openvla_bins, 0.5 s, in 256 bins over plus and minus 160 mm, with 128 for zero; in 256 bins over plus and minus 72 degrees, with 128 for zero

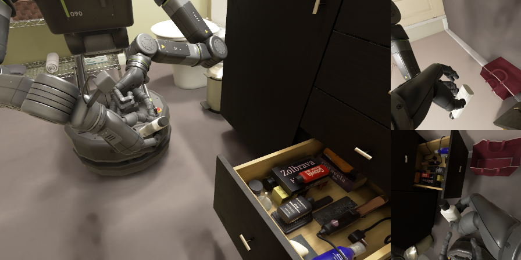R -102 -9 557, 43 -24 87, 43 90 4, 19, tips 15 32 124, 24 66 125, 6 66 125, -10 42 56, -22 42 51. L -149 -28 605, 51 81 -31, 86 -44 26, 56, tips 15 -11 124, 24 -82 125, 7 -82 125, -10 -40 66, -21 -39 60. Camera 920, -1 -77 -63

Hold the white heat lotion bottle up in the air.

125 151 149 93 148 115 11 128 128 128 128 128 128 128 128 128 128 128 128 128 128 128 124 132 137 157 181 126 148 128 128 128 128 128 128 128 128 128 128 128 128 128 128 128
